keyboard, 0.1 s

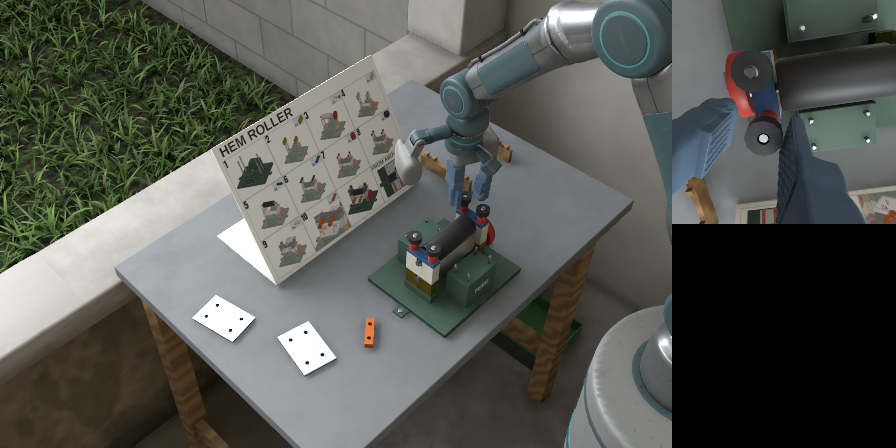R 199 1034 1070, 0 100 0, -95 0 -32, 35. Base. Camera 1189, -2 72 70, 100 3 0

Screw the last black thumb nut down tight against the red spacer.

> d2 r3 s3 q12
